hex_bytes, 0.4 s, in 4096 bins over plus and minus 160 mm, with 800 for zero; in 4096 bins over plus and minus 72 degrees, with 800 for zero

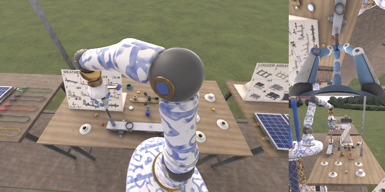R -202 476 339, -1 100 -2, -41 -2 -91, 6, tips 0 -10 146, 10 6 146, -10 6 146. Base. Head -14 50. Camera 755, 0 77 64, 100 0 0

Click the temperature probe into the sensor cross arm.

806808973800800800FFF80080080080080080080E8067F9800800800800800
